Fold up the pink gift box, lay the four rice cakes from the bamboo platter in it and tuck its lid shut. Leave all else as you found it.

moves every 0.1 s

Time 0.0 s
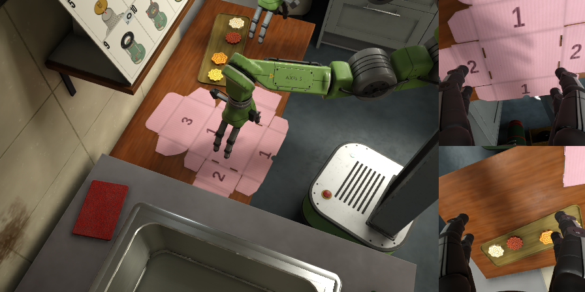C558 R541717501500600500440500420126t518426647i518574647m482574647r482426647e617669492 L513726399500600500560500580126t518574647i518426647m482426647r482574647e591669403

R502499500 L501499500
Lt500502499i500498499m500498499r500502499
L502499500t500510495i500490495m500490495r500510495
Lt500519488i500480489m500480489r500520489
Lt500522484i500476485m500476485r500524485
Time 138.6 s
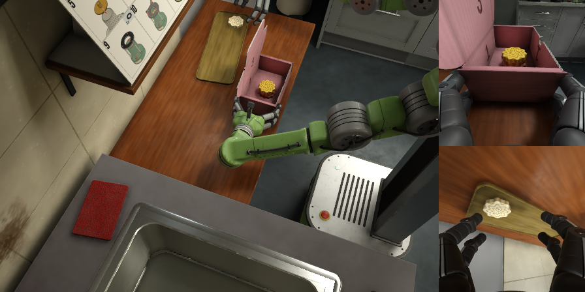C558 R522734539448581473544498410088t518448646i518552647m482551646r482448646e618690506 L531744438533531589594500465114t519566647i518436647m482435648r482565648e581691381

R472507519498483508500
R484503511499490505500
hold
hold
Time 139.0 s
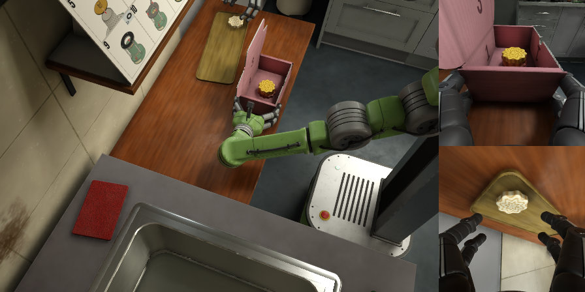C558 R517735543447577465555499417088t518448646i518552647m482551646r482448646e609681516 L531744438533531589594500465114t519566647i518436647m482435648r482565648e581691381

hold
hold
hold
hold
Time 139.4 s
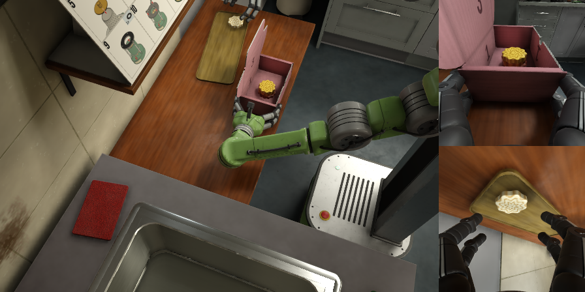C558 R517735543447577465555500416088t518448646i518552647m482551646r482448646e609681515 L531744438533531589594500465114t519566647i518436647m482435648r482565648e581691381

R500499498
R501499498
hold
hold
hold
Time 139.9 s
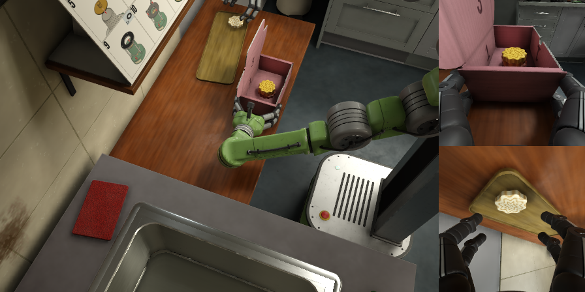C558 R516735542447578465555500416088t518448646i518552647m482551646r482448646e609681515 L531744438534531589594500465114t519566647i518436647m482435648r482565648e581691381

R496505496t500504500i500495500m500494500r500505500
R492512493
R494514493t500504500i500495500r500506500
R497513496i500496500m500497500r500504500
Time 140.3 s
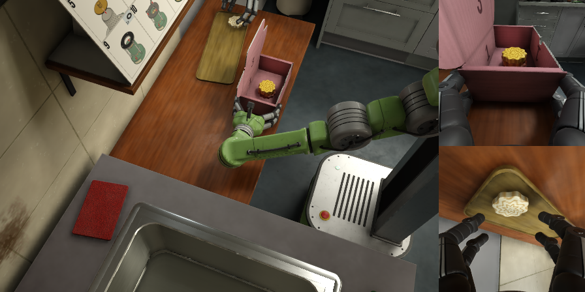C558 R514739540447578465555500417079t518452646i518548647m482546646r482453646e607680515 L531744438533531589594500465114t519566647i518436647m482435648r482565648e581691381

R500512498t500502500
R501510499t500502500
R502506499i500495500m500495500r500506500
Rt500508500i500486499m500486499r500514499
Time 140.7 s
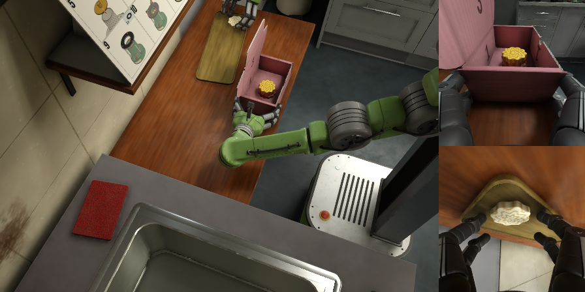C558 R513744540447577465555500416075t518454646i518545647m482544646r482456646e607680515 L531744438533531589594500465114t519566647i518436647m482435648r482565648e581691381

Rt500501500i500499500m500501500r500499500
hold
Ri500506500
Ri500506500
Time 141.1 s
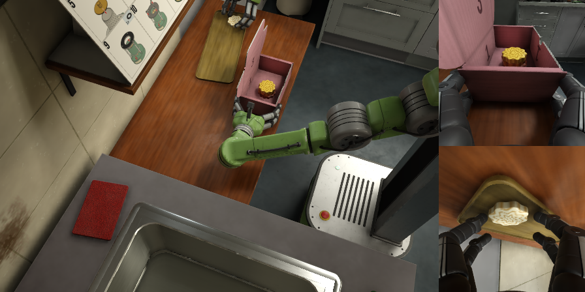C558 R513744540447578465555500416069t518456646i518541646m482544646r482456646e606680515 L531744438534531589594500465114t519566647i518436647m482435648r482565648e581691381

Rt500506500i500494500m500493500r500507500
Rt500512500i500488500m500488500r500512500
Rt500512500m500488500r500512500
Rt500501500i500498500m500498500r500502500
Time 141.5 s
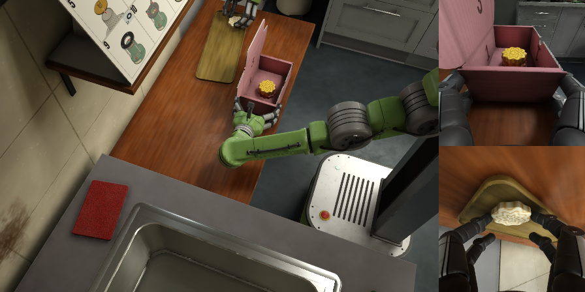C558 R514744540447578465555500416054t518465647i518535646m482534646r482466646e607680515 L532744438533531589594500465114t519566647i518436647m482435648r482565648e581691381

Rt500504499i500493499m500494499r500506499
Rt500505499i500491499m500493499r500507499
Rt500507499i500490499m500492499r500508499
Rt500507499i500489499m500494499r500506499
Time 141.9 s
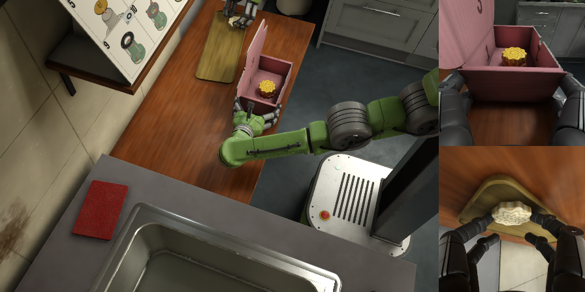C558 R514744540447578465555500416053t518466646i518535646m482528646r482472646e607680515 L531744438534531589594500465114t519566647i518436647m482435648r482565648e581691381

R501499499t500507499m500496499r500504499
R501497499t500507499i500489499
R501492500
R502486501
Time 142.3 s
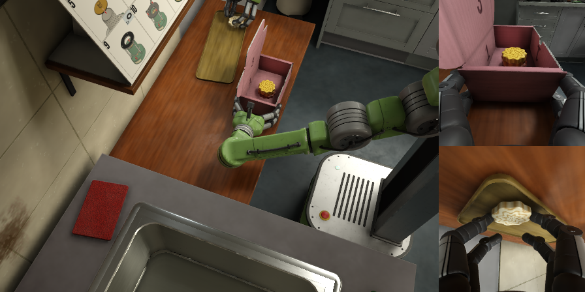C558 R513743540447578465555500416052t518466646i518534647m482524645r482476645e607680515 L531744438534531589594500465114t519566647i518436647m482435648r482565648e581691381

R506482502
R511479504
R518480500501504498500
R527482490501511496500 Lt499476504i501545501m501540501
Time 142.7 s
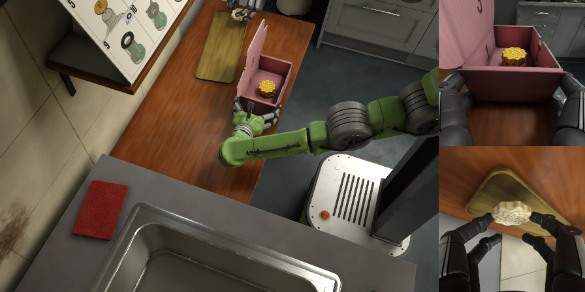C558 R517735542447578467553500415052t518466646i518534647m482524645r482476645e611683513 L531744438534531589594500465114t519566647i518436647m482435648r482565648e581691381

R536485477502519493500
R543487468503527491500
R547488464503531490500
R549488461502533490500
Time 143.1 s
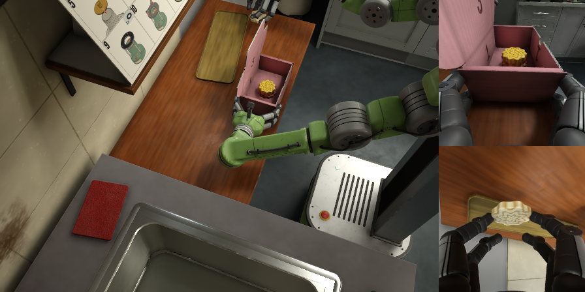C558 R535729531449585490519500402052t518466646i518534647m482524645r482476645e628697495 L532744438534531589594500465114t518566647i518436647m482435648r482565648e581691381

R548489459500533490500
R546490454498534489500e533506465
R536491449498531491500e524503472
R515493447499521495500e512500480
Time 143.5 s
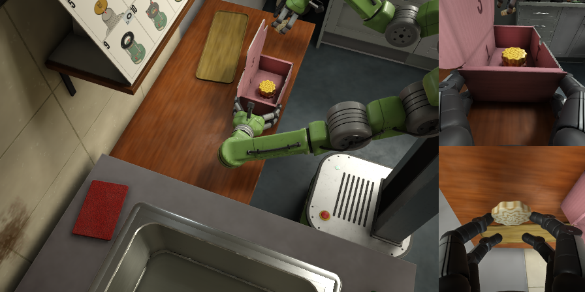C558 R553725512461591512472500404052t518466646i518534647m482524645r482476645e643700480 L532744438534531589594500465114t518566647i518436647m482435648r482565648e580691381

R495495443500510499500e502498486
R481496434501503504500
R476497429502500508500
R476499431503500511500
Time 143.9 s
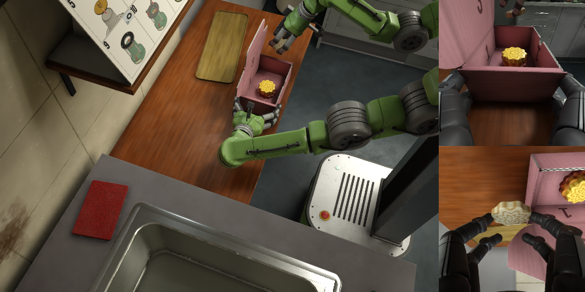C558 R548723486458589517463501407052t518466646i518534647m482524645r482476645e644700473 L531744438534531589594500465114t518566647i518436647m482435648r482565648e580691381

R479501437504500513500
R483504445505499513500
R486508456504499511500
R491513471502499507500
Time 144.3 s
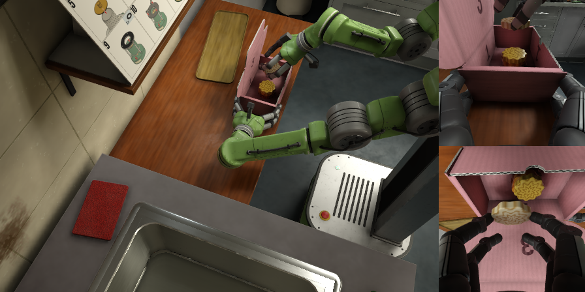C558 R539724462444579524462501407052t518466646i518534647m482524645r482476645e644702468 L531744437534531589594500465114t518566647i518436647m482435648r482565648e580691381

R495516484
R498518493
R500517497
R501515499
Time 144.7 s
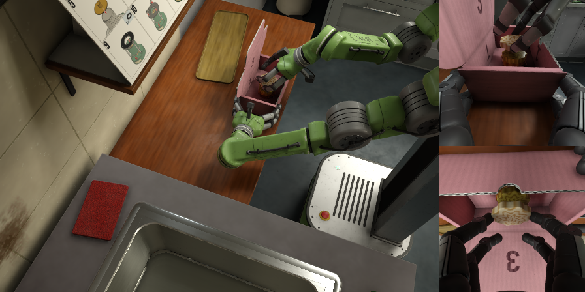C558 R537732458442578524463501407052t518466646i518534647m482524645r482476645e644704468 L531744438534531589594500465114t518566647i518436647m482435648r482565648e580691381

R501511500
R502506501
hold
hold
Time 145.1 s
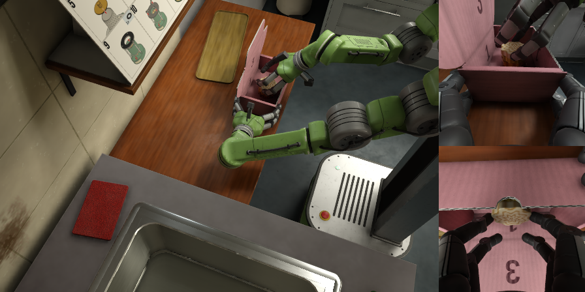C558 R538735458442578523463500407052t518466646i518534647m482524645r482476645e645705468 L531744437534531589594500465114t518566647i518436647m482435648r482565648e580691381

hold
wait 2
R501500501
hold
hold
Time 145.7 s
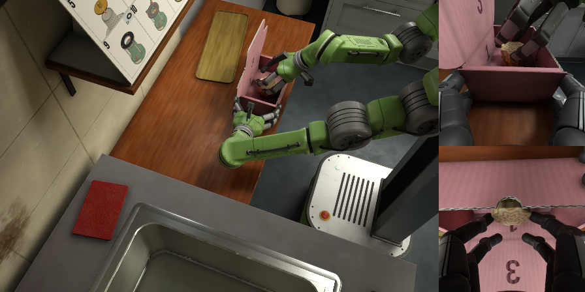C558 R538735458442578523463500407052t518466646i518534647m482524645r482476645e645705468 L531744437534531589594500465114t518566647i518436647m482435648r482565648e580691381

Rt500506499i500490498
Rt500502500i500496500
R501499501t500499500i500501500
Rt500499500m500501500r500499500
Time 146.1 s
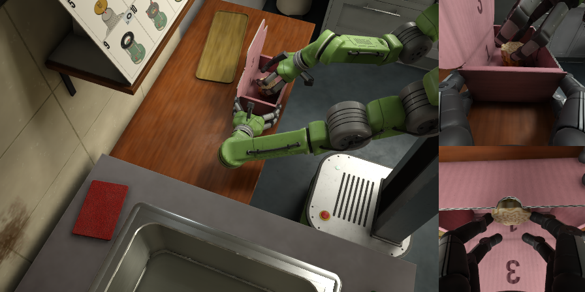C558 R538735458442578523463500407054t518465647i518535647m482524645r482476645e645705468 L531744437534531589594500465114t518566647i518436647m482435648r482565648e580691381

Rt500498500i500502500m500503500r500497500
Rt500498500i500502500m500504500r500496500
Rt500496500i500504500m500506500r500494500
Rt500491500i500509500m500515501r500485501
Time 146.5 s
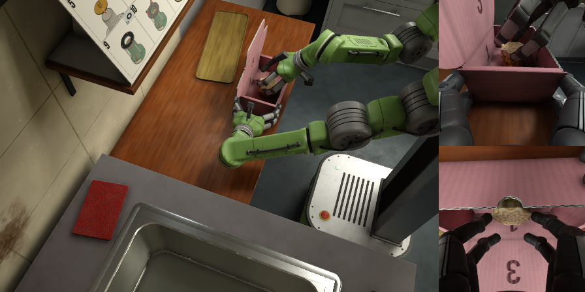C558 R538735458442578523463500407059t518462647i518538647m482528645r482472645e645705468 L531744438534531589594500465114t518566647i518436647m482435648r482565648e580691381

Rm500516502r500484502
Ri500505500
Rt500499500m500506501r500494501
Rm500503500r500497500
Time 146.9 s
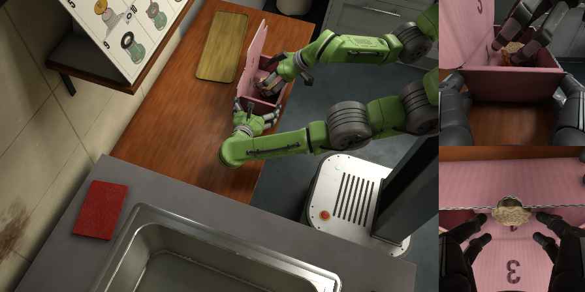C558 R538735458442578523463500407074t518455647i518545647m482544647r482456647e645705468 L531744437534531589594500465114t518566647i518436647m482435648r482565648e580691381

hold
R502494501
R502487501
R502481503
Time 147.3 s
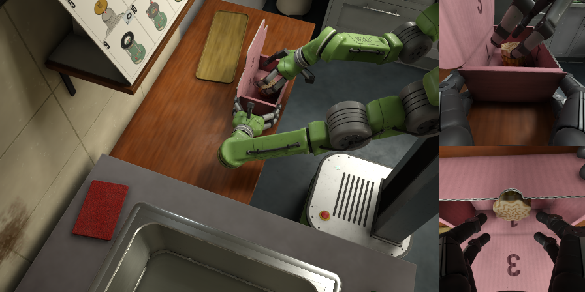C558 R538732458442578523463500407074t518455647i518545647m482545647r482455647e645704468 L531744437534531589594500465114t518566647i518436647m482435648r482565648e580691381

R504478508499500499500
R509480526497500493500
R515485545494500485500
R520490560492500482500
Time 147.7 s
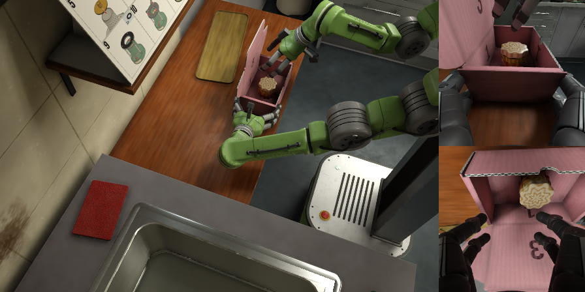C558 R542724471453586518463500407074t518455647i518545647m482545647r482455647e643701470 L531744437534531589594500465114t518566647i518436647m482435648r482565648e580691381

R524495568491499484500
R529500575488496491500
R532503579483493499500
R525503563480495502500e503501522
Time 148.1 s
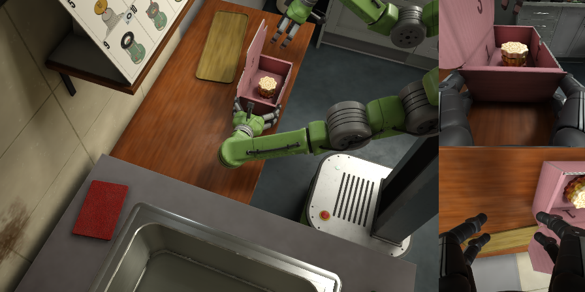C558 R554725502461592496470483406074t518455647i518545647m482545647r482455647e644698478 L531744438534531589594500465114t518566647i518436647m482435648r482565648e580691381

R513499539480498501500e491496521
R500496521478505497500
R492494513475514493500
R488496511472522489500
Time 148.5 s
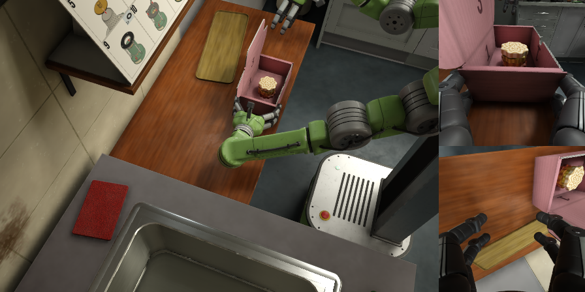C558 R553724510464588469457455422074t518455647i518545647m482545647r482455647e638694488 L531744438534531589594500465114t518566647i518436647m482435648r482565648e580691381

R487497513470527486500
R488500514469530484500
R489502514470531482500
R489504511473530482500
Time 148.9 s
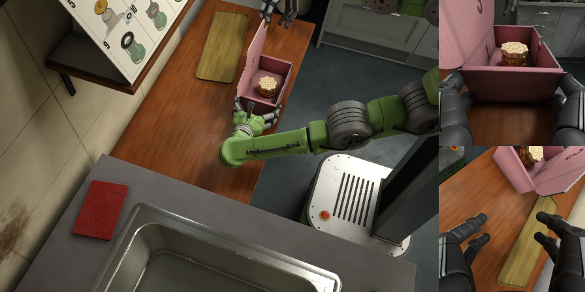C558 R547724516466577446420446473074t518455647i518545647m482545647r482455647e629684499 L531744438533531589594500465114t518566647i518436647m482435648r482565648e580691381

R488504508476528483500
R481504505476528484500
R472501503475530484500
R467500499474532485500
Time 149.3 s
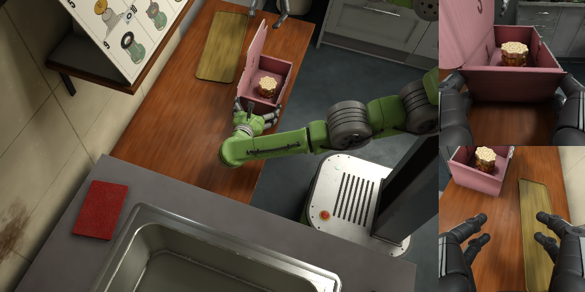C558 R537724517459564436409468527074t518455647i518545647m482545647r482455647e622679506 L531744438533531589594500465114t518566647i518436647m482435648r482565648e580691381

R465500497475532485500
R469500495478528487500
R475499494482523490500
R486499495489515494500
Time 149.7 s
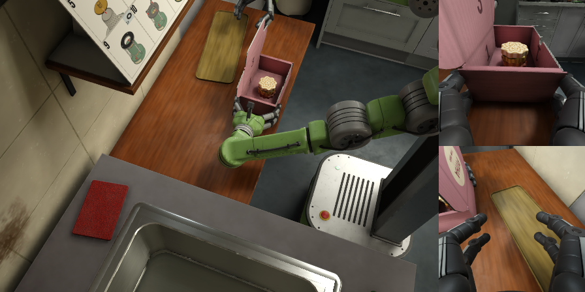C558 R525724516445554436423499564074t518455647i518545647m482545647r482455647e618678508 L531744438533531589594500465114t518566647i518436647m482435648r482565648e580691381

R495499497
hold
hold
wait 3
R501499498
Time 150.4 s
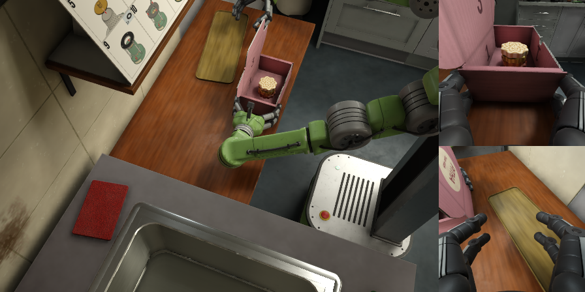C558 R524724515444553436425500566074t518455647i518545647m482545647r482455647e618678507 L531744438534531589594500465114t518566647i518436647m482435648r482565648e580691381

Lt501475504i499546501m499539501r499461502
hold
hold
R504499484t500505500i500496500m500496500r500504500
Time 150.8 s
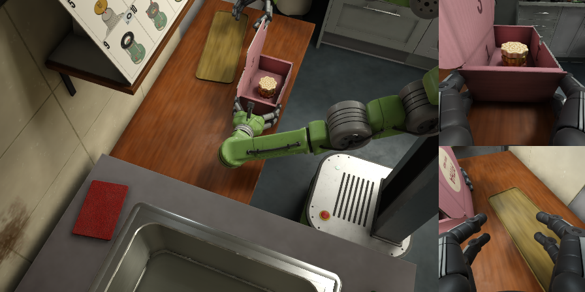C558 R524724515444553436425500566074t518455647i518545647m482545647r482455647e619678507 L531744438534531589594500465114t519566647i518436647m482435648r482565648e580691381

R508500469t500510500i500490500m500490500r500510500
R518500468t500512500i500488500m500488500r500512500
R528500477t500503500i500497500m500497500r500503500
R535502483t500507498i500490498m500490498r500510498
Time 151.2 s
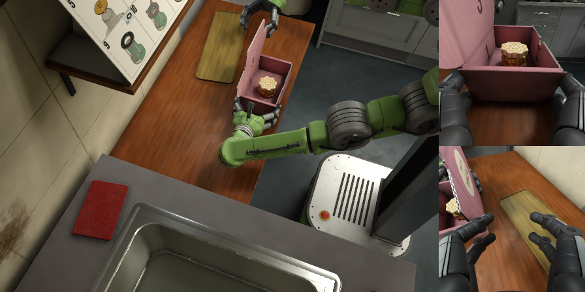C558 R531724504444554437425499566053t518466647i518535647m482535647r482465647e628683497 L531744438534531589594500465114t519566647i518436647m482435648r482565648e580691381

R536503484t500516496i500477494m500477494r500523494
R528503484499499500500t500524493i500466489m500466489r500534489
R518503483t500518495i500472491m500472491r500528491
R510501482t500484505i500516505m500516505r500484505
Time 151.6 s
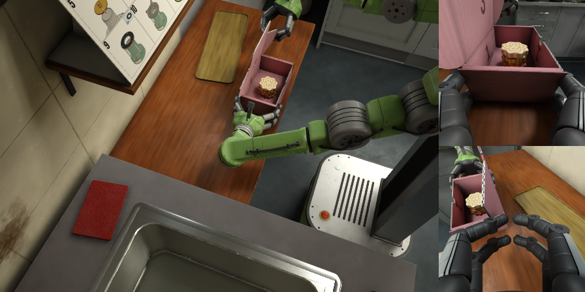C558 R542726497444553437425500566000t518491639i518505638m482506638r482494638e639686490 L532744438534531589593500464114t519566647i518436647m482435648r482565648e580691381

R505499481t500473508
R499496481500496500500t500472506 L501499500500499500500
R493494482500493500500t500482503
R488493483500490500500
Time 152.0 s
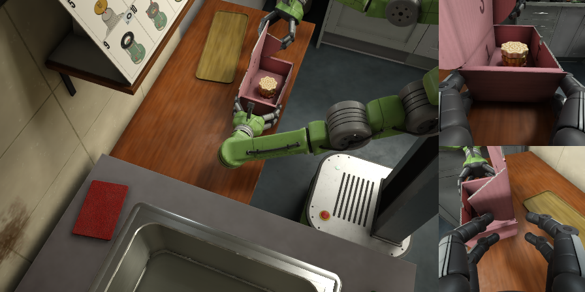C558 R542725489447553434422500562050t518463647i518530646m482530646r482470646e639686488 L531744437534531589593501464114t519566647i518436647m482435648r482565648e580691381

R486492484500489500500
R487493485500491500500t501499500
R488495484500495500500t501503499
R489496484t500505499 L502499500
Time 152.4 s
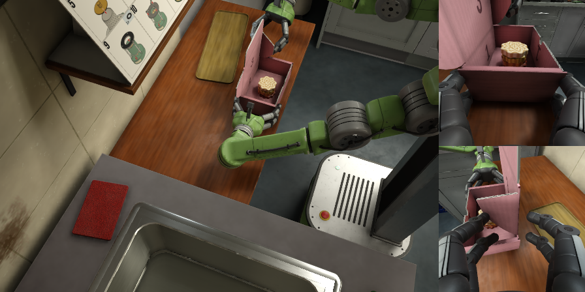C558 R536722482456553428414500552055t519460648i518530646m482530646r482470646e631683490 L531744438533531589594500465114t519566647i518436647m482435648r482565648e580691381

R490497486t500506499
R494499491t500506499
Rt500506499
hold
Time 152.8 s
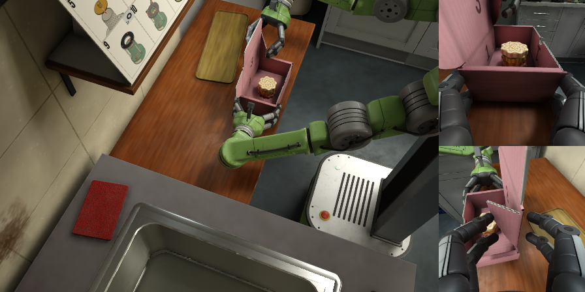C558 R533722478456553427414500552048t518466647i518530646m482530646r482470646e629683489 L531744437533531589594500465114t519566647i518436647m482435648r482565648e580691381

Rt500504500
hold
Rt500503500
Rt500501500i500499500m500499500r500501500
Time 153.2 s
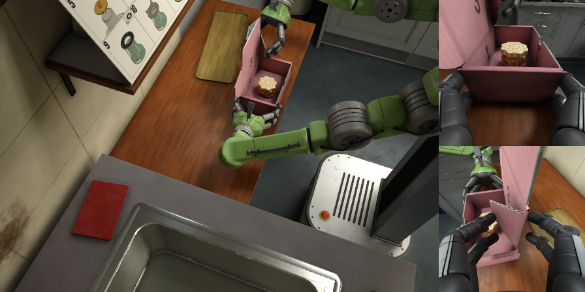C558 R533722479456553428414500552045t518469647i518530646m482530646r482470646e630683489 L531744438533531589594500465114t519566647i518436647m482435648r482565648e581691381

Rt500500499i500494502m500494502r500506502
Rt500514500i500493501m500493501r500507501
Rt500512502i500492501m500492501r500508501
Ri500490499m500491499r500509499
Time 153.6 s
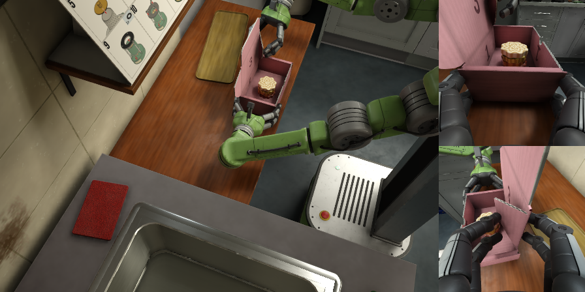C558 R533722479456553428414500552029t518478648i518523648m482523648r482477648e630683489 L531744438533531589594500465114t519566647i518436647m482435648r482565648e581691381

Ri500490499m500491499r500509499
Ri500490498m500490498r500510498
Rt500502499i500490498m500491498r500509498
Ri500490497m500491498r500509498
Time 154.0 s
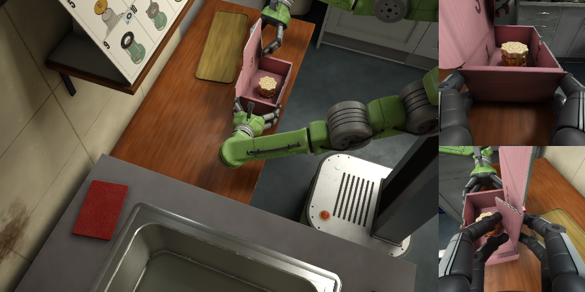C558 R533722479456553428414500552017t518478649i518512646m482514646r482488646e629683489 L531744438533531589594500465114t519566647i518436647m482435648r482565648e581691381

Ri500490497m500491498r500509498
Ri500490497m500491498
Ri500491497m500491498r500508498
Rt500504500i500491497m500490497r500509497
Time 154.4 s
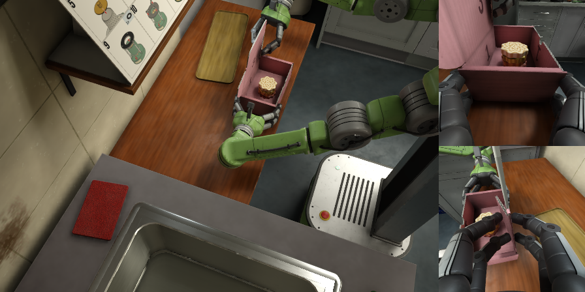C558 R533722479456553428414500552009t518479648i518505644m482510646r482491646e629683489 L531744438533531589594500465114t519566647i518436647m482435648r482565648e580691381

Rt500506500i500491497m500489496r500510497
hold
hold
Ri500502499m500492496r500507496
Ri500504499m500488494r500508496
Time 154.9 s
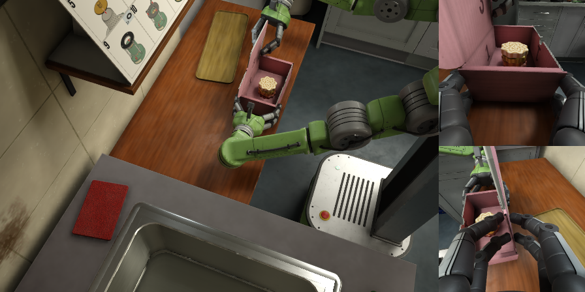C558 R533722479456553428414500552006t518482649i518504645m482509646r482492646e629683489 L531744437533531589594500465114t519566647i518436647m482435648r482565648e580691381

Ri500505499r500510495
Ri500502499r500512494
Ri500499500
Ri500497500r500512494
hold
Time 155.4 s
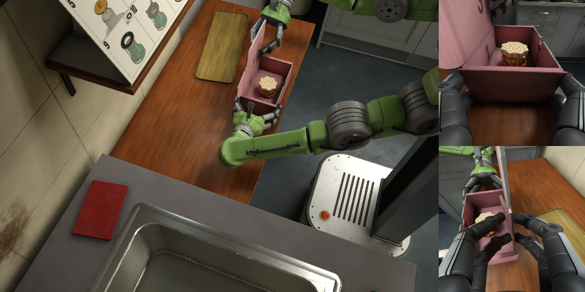C558 R533722479456553428414500552007t518483649i518506644m482509646r482493645e629683489 L531744438534531589593500464114t519566647i518436647m482435648r482565648e580691381

hold
R502499500t500501500i500499500m500496499r500502499
R502499501m500499500r500501500
R503499502t500499500i500501500m500501500r500499500
R504499505t500498500i500502500r500499500
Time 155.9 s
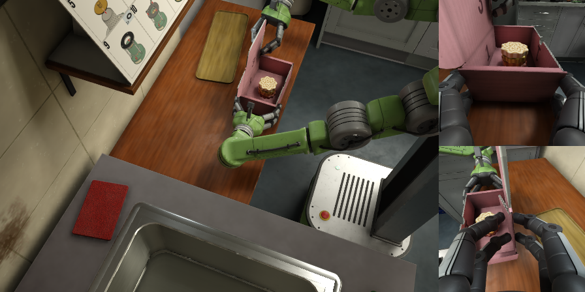C558 R534722479456553428414500552009t518482649i518507645m482512647r482492646e630683489 L531744438534531589593500464114t519566647i518436647m482435648r482565648e580691381

R510500517t500498499i500502499m500501499r500498499
R515500531t500498499i500502499m500501499r500497499
R518501539t500496498i500507500m500505499r500492500
R518502538t500493498i500515501m500512500r500487501
